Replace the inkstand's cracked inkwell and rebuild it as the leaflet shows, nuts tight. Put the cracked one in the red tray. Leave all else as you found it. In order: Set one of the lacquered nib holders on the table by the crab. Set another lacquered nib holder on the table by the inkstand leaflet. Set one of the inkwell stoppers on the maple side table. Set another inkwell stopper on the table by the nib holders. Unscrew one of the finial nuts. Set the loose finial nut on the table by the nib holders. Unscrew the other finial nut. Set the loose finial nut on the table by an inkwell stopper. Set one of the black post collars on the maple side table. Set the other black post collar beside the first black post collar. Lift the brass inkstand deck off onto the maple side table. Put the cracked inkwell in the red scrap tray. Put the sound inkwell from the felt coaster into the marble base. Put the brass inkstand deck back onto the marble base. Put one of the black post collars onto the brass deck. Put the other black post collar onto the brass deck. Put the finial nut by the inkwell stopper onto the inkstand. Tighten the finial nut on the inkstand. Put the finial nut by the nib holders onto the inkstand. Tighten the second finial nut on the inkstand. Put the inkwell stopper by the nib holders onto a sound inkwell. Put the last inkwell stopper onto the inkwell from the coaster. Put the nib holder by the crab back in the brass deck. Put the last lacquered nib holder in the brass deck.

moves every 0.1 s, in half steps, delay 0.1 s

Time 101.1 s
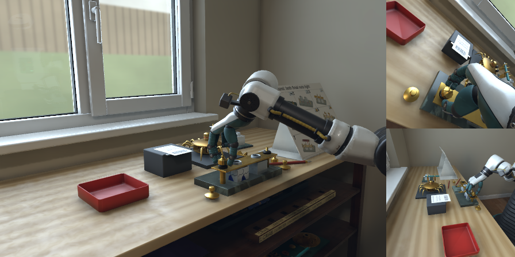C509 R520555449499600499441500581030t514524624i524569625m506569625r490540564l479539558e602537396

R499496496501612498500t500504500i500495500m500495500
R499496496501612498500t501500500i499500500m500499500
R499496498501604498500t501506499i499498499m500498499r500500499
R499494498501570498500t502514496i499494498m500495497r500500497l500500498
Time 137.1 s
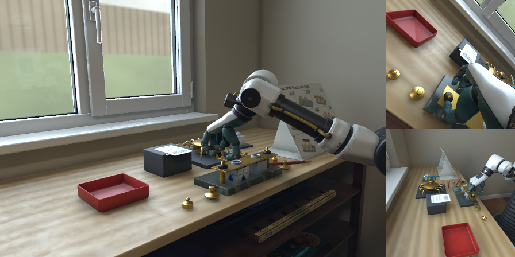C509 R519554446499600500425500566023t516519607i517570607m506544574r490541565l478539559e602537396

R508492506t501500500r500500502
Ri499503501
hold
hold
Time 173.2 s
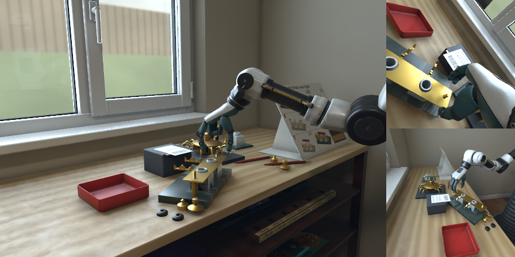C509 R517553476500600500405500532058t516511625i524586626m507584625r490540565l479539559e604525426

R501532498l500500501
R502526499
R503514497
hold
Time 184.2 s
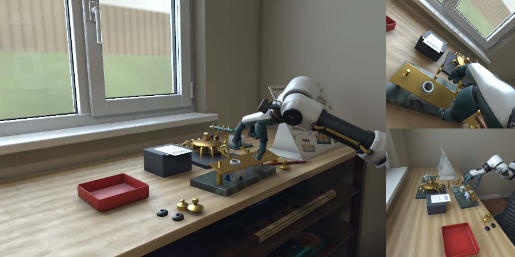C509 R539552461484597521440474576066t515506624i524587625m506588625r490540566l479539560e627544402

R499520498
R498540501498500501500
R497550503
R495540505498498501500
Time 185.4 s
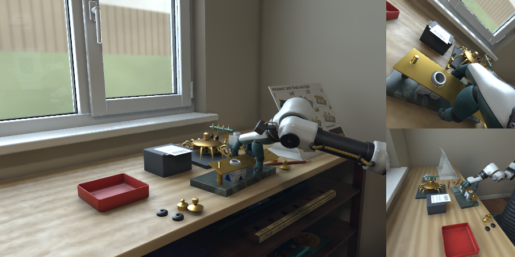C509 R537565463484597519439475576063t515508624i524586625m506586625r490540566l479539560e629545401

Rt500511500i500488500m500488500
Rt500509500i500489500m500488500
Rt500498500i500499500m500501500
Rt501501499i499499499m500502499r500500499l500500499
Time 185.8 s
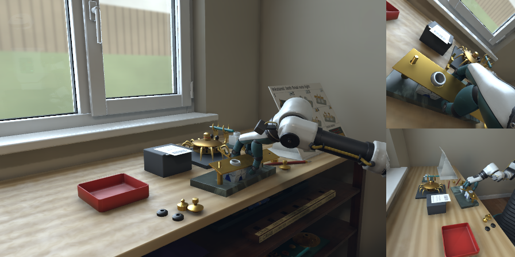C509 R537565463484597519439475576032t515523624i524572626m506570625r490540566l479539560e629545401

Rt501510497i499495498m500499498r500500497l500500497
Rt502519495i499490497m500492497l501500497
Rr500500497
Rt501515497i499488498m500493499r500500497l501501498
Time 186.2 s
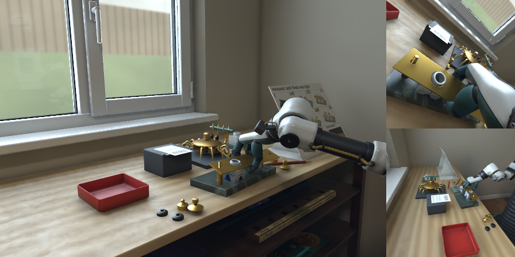C509 R537565463485597519439476576026t516528622i523570624m506568623r490540564l479539557e629545401

Rr500500497l500500498
Rr500500497l500500498
Ri499487498r500500497l500500498
hold
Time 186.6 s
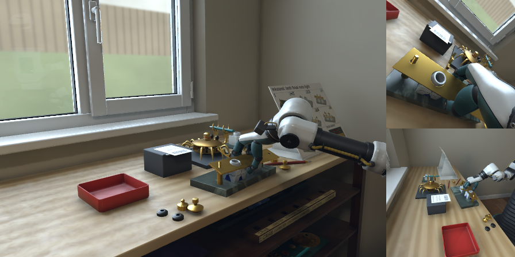C509 R537565463485597519440476576022t516529623i524570625m506561622r490540559l479540554e629545401

Rr500501498l500501498
hold
hold
R501492496t501515496r499501499l500501499
hold
hold
R501492498r500501499
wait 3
R503492495495500495500
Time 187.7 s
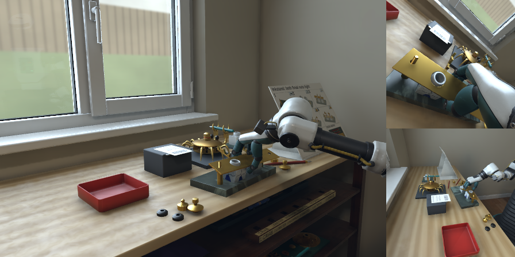C509 R537565463485597519440476576023t516528623i524571625m506561622r490542556l478542551e629545401

R503490495485500489500
R503488497479500485500
R503486497479500485500
R503484497481500484500
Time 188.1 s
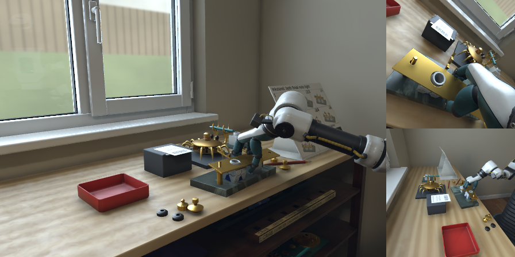C509 R538564462492599509439488578022t516528623i524571625m506561622r490542556l478542551e626544404

R501482496484500486500
R501480496487500489500
R501478496490500492500
R501478498493500496500
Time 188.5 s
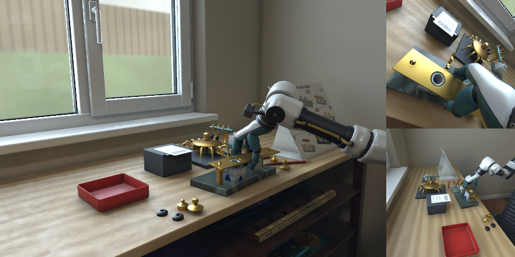C509 R538562461501600498439502579022t515528623i524571625m506561622r490542556l478542551e621541408

R502476499
R501478498
R501476498
R501474498
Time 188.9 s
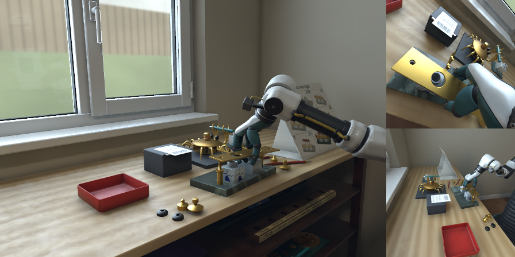C509 R538559461502600495439505579022t515529623i524570625m506562622r490542556l478542551e619540411

R501476498
R499482498
Rt503514497m500498499r500501499l500500499
R501492498
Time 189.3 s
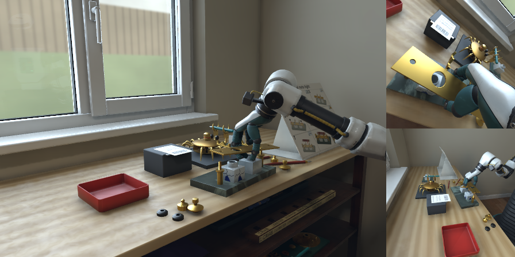C509 R538556461502600495439505579022t514529623i524570625m506562622r490542556l478542551e618539411

hold
Rt503515496
R501484498
R501468498
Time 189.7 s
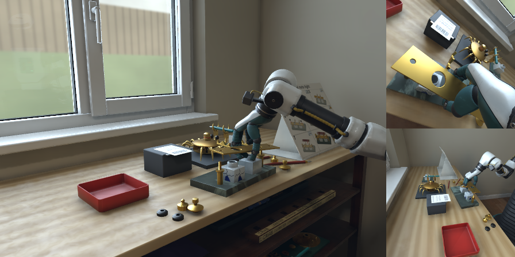C509 R538556461502600495439505579022t515528623i524569625m506561622r490543555l478542550e618539411

R490450494504496499500
R474442488505492495500
R446446477506488492500
R421460467506486490500
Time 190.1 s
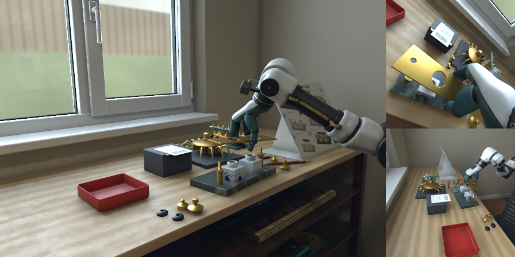C509 R535548460505600497436505577022t515528623i524569625m506561622r490543555l478542550e613538411

R404478459508484490500
R396486457510484489500
R398494458510484489500
R398502458508484490500
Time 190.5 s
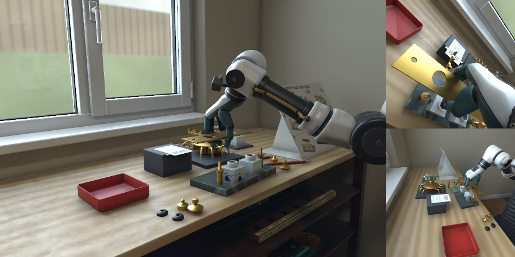C509 R516545453512599503429507570022t515528623i524569625m506561622r490543555l478542550e593530402

R414522465508484490500
R437546473508486492500
R464564482507490494500
R487566491503494497500
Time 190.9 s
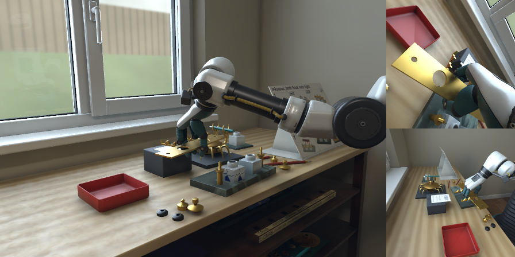C509 R501551447520598509423509563021t516528623i524569625m506561622r490543555l478542550e581521395

R499560498
R504552501
R504536499
R501514498
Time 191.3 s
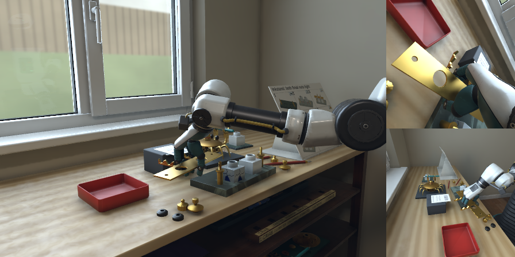C509 R500564447521597510422510561021t516528623i524568625m506561622r490543555l478542550e581522395

hold
hold
hold
R501500498500500506500
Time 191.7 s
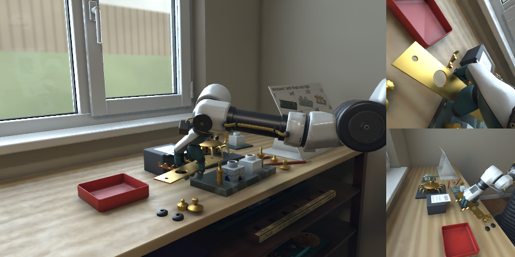C509 R500565447520597511422510562021t516529623i524568625m506561622r490543555l478542550e582523395

R501508498497500511500
R502512499496500516500t503514497i498490498
R500510500496502516500
R500512500495502514500
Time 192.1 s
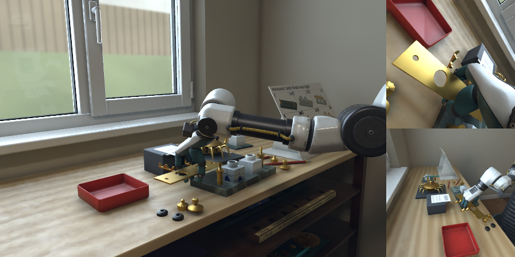C509 R500568447513599508421505561021t516528623i523568624m506561622r490543555l478542550e584525395

R499512498497500511500
R501514498498500507500
R501516498t501511497i499493498
R502508499t500504499i500498500m500499500
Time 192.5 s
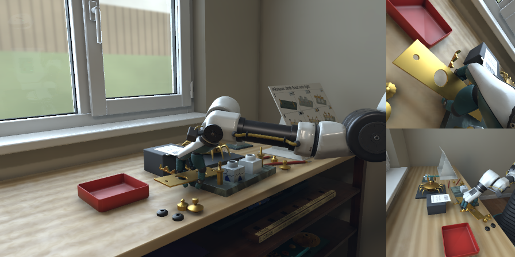C509 R499572447507600506421502562020t517529623i523568624m506561622r490543555l478542550e587527395

Rt500499500i500501500m500502500
Rt500497500i500503500m500504500
R501494498t500496500i500504500m500506500
Rt500483501i500517501m500521503r500498504l500499503
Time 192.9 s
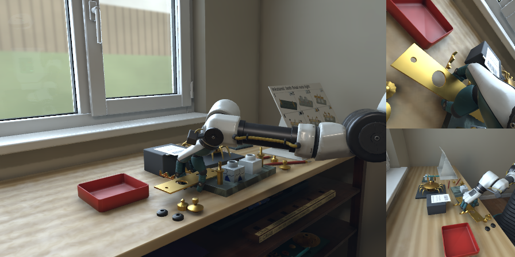C509 R499573447507600506421502562029t517524623i523571624m506564622r490543555l478542550e587528395

Rt499481500i500519500m500524502r500499503
Rt499482500i500518500m500522501r500498506l501498506
Rt499494500i500504500m500509500r500499504l501499503
Rt499502501i500496501m500499501
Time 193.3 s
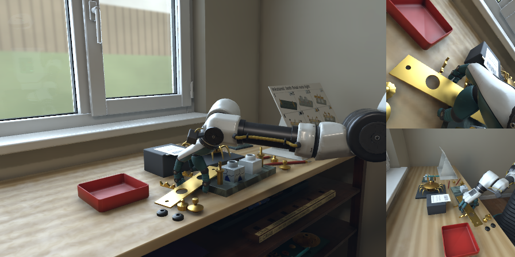C509 R499573447507600506421502562073t516504624i523592625m507591625r490541561l478540555e587528395

Ri500494500m500495500r500500502l500500502
Rt500503500m500496500r500500502l500500503
Rm500498500r500500502l500500502
Rr500500502l500500502
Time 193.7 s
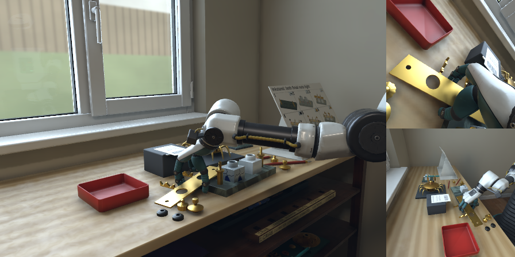C509 R499573447507600506421502562063t515508624i523586625m506586625r490540564l478539558e587528395

Rr500500502l501500501
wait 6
R501468498t500501500i500499500m500499500
R502436499499502502500
R502406499497504505500
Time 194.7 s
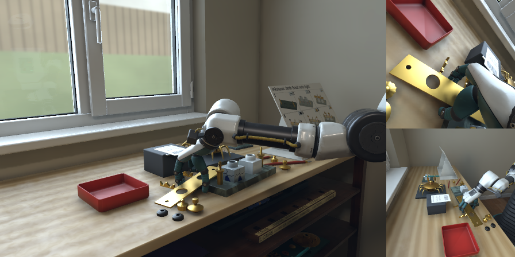C509 R499572447507600506421502562063t515508624i523586625m506586625r490540566l479539559e587528395

R509400502497504503500
R520400505497504503500
R536414511497504503500
R561444519497504503500
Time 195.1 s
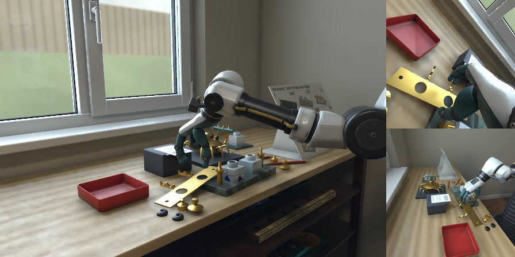C509 R501553448504600504423501564062t515508624i523585625m506585625r490540566l479539559e586526396

R581478526497504503500
R591510530497504503500
R591526532497504503500
R582532528499504502500
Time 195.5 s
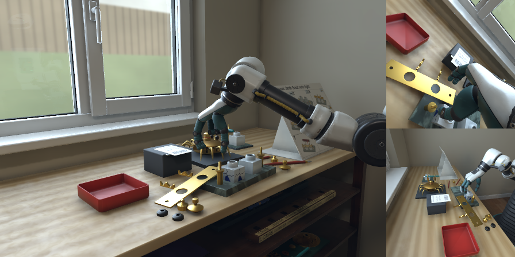C509 R515547453502600502425500566062t515508624i523585625m506585625r490540566l479539559e596532402

R566528522499504502500
R538516511
hold
R501496498
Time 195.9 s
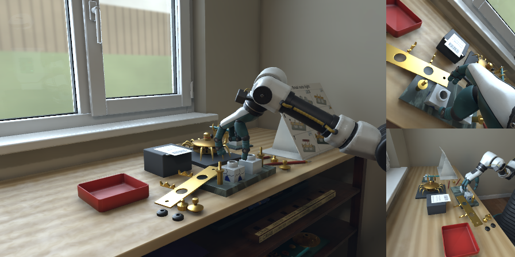C509 R528553458500600500426500568062t515508624i523585625m506585625r490540566l479539559e610538407

hold
hold
R499520498t500504500i500498500m500498500
R498542499t500511500i500494500m500495500r500500498l500500498
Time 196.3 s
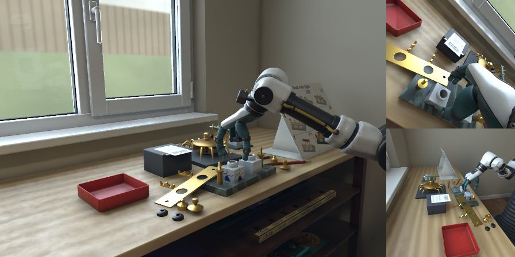C509 R528554458500600500426500568061t515509624i523585625m506585625r490540566l479539559e611538407

R499554496t500505500i500497500m500498500r499500500l500499500
R499542498t500497500i500501500r500500501l500500501
R501524498l500500501
Rm500501500
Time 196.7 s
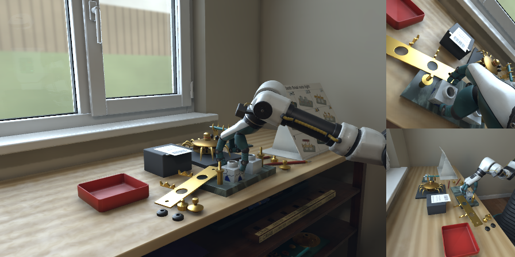C509 R528563458500600500426500568053t515514624i523582625m506582625r490540566l479539559e612540406

hold
Rt500506500i500495500m500495500
Rt500506500m500495500
Ri500495500m500495500
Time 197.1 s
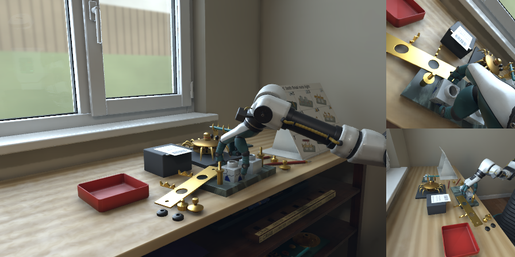C509 R528564458500600500427500568055t515511624i523582625m506582625r490540566l479539560e613540405

Rt500504500i500495500m500495500
Ri500499500m500499500
Rt501512499i500495500m500495499r500500498l500500498
Rt501520497i499492499m500492498r500500497
Rt501521496i499490499m500490498l501500497
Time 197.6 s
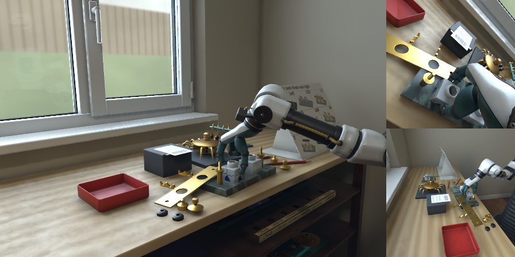C509 R528564458500600500427500568046t515517625i524577625m507578625r490540565l479539559e613540405

R499494498t501522495i499488498m499488497r500500497
R499480498r500500497l501501497
R499460498t502522495r500500497
R500436500500506500500r500500497l500500498
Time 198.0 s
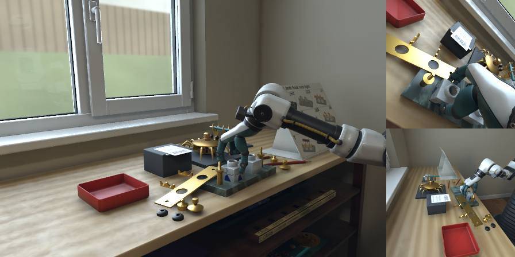C509 R527562458500600500427500568045t515517624i523577625m506577625r490540561l479540555e613540405

R501420498500514500500r500500497l500500498
R499402496500526500500
R496392491500534500500r499501498l500501498
R486384485500538500500
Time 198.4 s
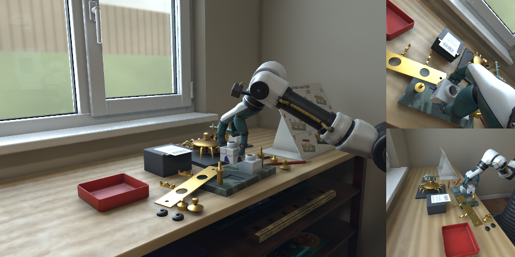C509 R527547458500600500435500576044t515517624i523577625m506577625r491540558l479540553e607537406

R477386477500538500500
R467392469500536500500t501522495r500501499l500501499
R461398461500536500500
R453410454500536500500
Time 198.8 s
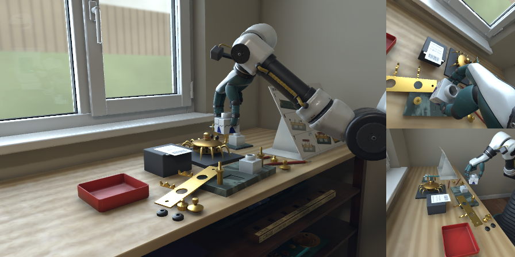C509 R522526453500600500456500590044t515517624i523577625m506577625r490541557l478541551e590528401

R450430451502534499500m500488497r500502499
R456476458501530498500
R467522467499526498500
R480568480500530500500
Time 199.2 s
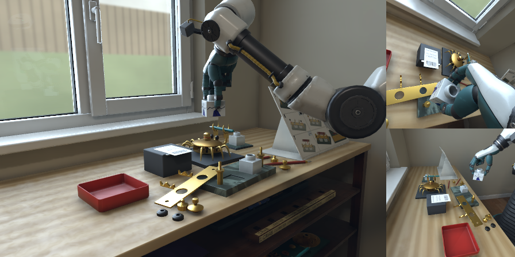C509 R513517445501600500478500598044t515517624i523577625m506577625r490543556l478542551e576516392

R489590488501534502500
R497596495501532502500
R501578496501526502500
R503544497500516500500
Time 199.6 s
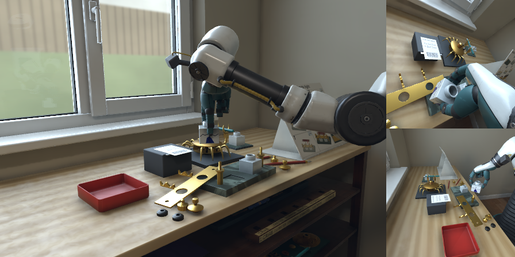C509 R511535443500600500499500600044t515517624i523577625m506577625r490543556l478542551e577519388

R501514498
hold
R501494498
hold
B502498503
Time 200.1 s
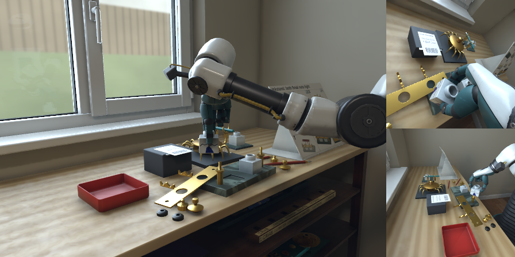C509 R511539443500600500504500600044t515517624i523577625m506577625r490543556l478542551e578520388

B509491510
B518481521
R497500505 B528472532
B537464541
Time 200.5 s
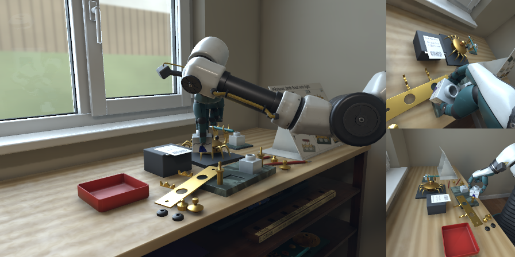C509 R504538443500600501500499600044t515517624i523577625m506577625r490543556l478542551e575520391

B544459548
B546456552
B547456553
B545457551
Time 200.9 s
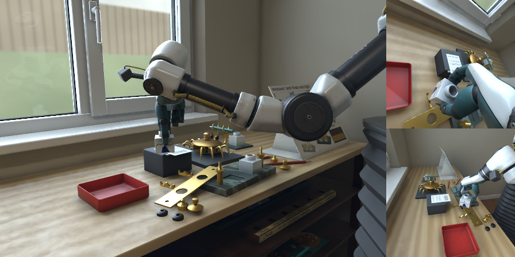C509 R478539447500600500486500599044t515517624i523577625m506577625r490543556l478542551e557520403

B541461546
B533468538
B525476528
B515485517
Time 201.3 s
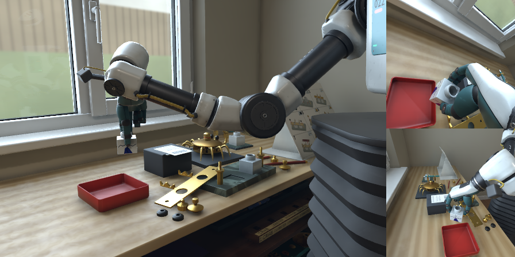C509 R454539446500600500474500597044t515517624i523577625m506577625r490543556l478542551e537520412

hold
hold
hold
hold
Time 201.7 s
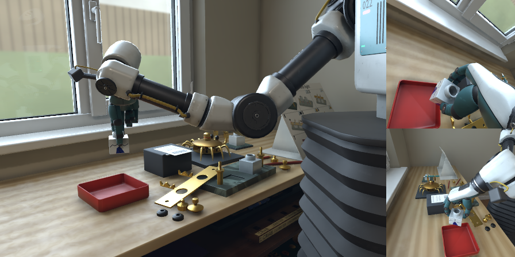C509 R451538445500600500472500596044t515517624i523577625m506577625r490543556l478542551e533520414

hold
hold
hold
hold
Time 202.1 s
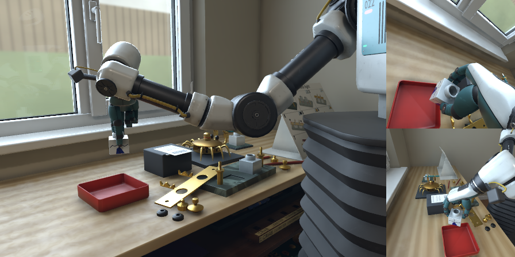C509 R451539446500600500472500596044t515517624i523577625m506577625r490543556l478542551e532520415

hold
hold
hold
R494524483500510500500
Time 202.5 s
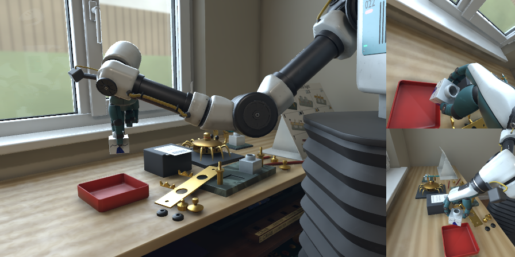C509 R451539445500600500472500596044t515517624i523577625m506577625r490543556l478542551e532520414

R488552468500520500500
R483570457500526500500
R484562461501526502500
R491538473501516502500
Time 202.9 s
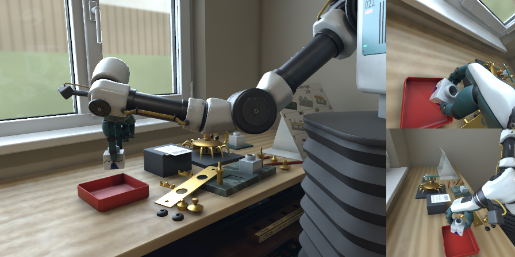C509 R448550440500600500485500599044t515517624i523577625m506577625r490543556l478542551e531518412

hold
hold
hold
hold
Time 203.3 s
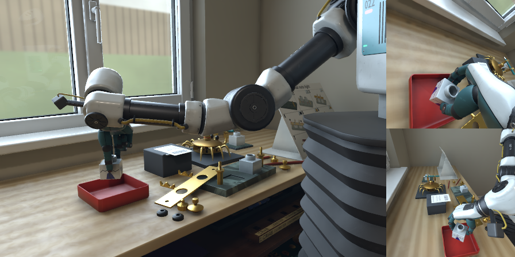C509 R447553438500600500490500600044t515517624i523577625m506577625r490543556l478542551e530516411

R502524499
R502550501
R505560503
R503542503
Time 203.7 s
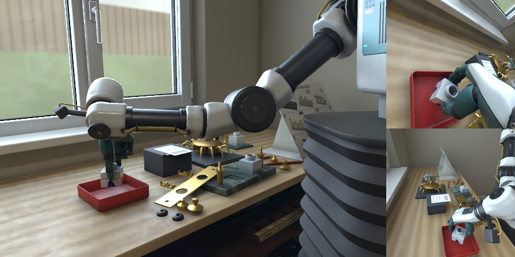C509 R447560438500600500490500600044t515517624i523577625m506577625r490543556l478542551e531517411

R504530499
R503520497
R503508497
hold
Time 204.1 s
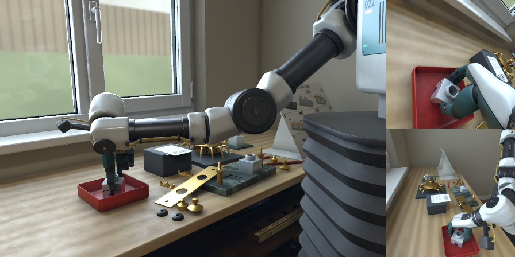C509 R448567438500600500490500600044t515517624i523577625m506577625r490543556l478542551e531518412

R502496499
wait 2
Rt500511498i500494499m500494498
Rt500501500i500501500m500500501
R501498498t500498500i500502500m500502500
Rt500497500i500504500m500504500
Rt500492500i500508500m500508499r500499502l500499501
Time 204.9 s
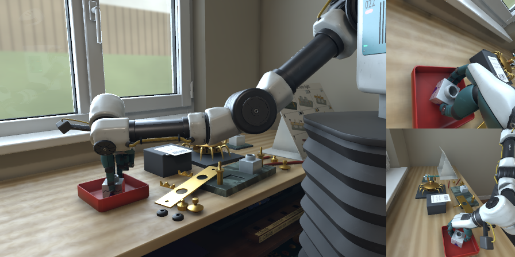C509 R448567438500600500490500600049t515515624i523579625m506578626r490543556l478542551e531518412

Ri500506500m500507500r500496504l501497503
Rt500496500m500504500r500499505l501498505
Rr500499503l500499503
R501482498r500501504l500500502
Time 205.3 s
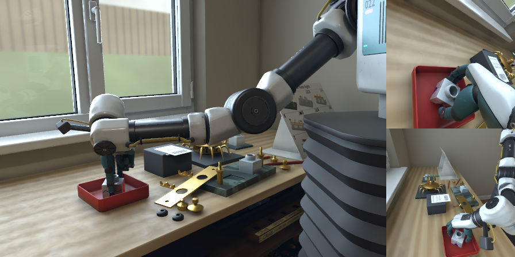C509 R448567438500600500490500600062t515508624i523585625m507586625r490541560l479539555e531518412

R501456498l500500502
R502434499r500500503
R504428499l500500502
R504428501r500500502
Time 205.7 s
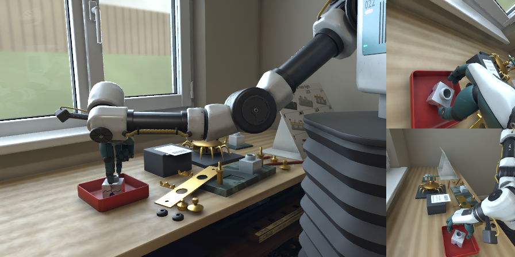C509 R448559438500600500490500600062t515508624i523585625m507586625r490541564l478539557e531517412

R503426503r500500502l501500502
R510438529r500499501
R519456565500502500500
R528472598
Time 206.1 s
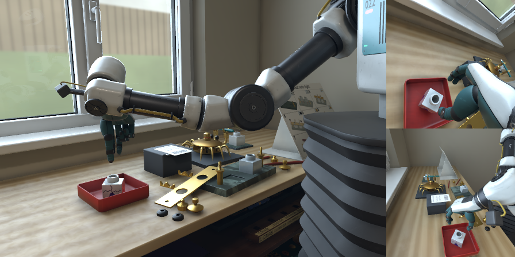C509 R449546442499600500490500600062t515508624i523585625m507586625r490540566l479539559e530516412

R531478612500502500500
R532476616
R532476616501502498500
R532474616
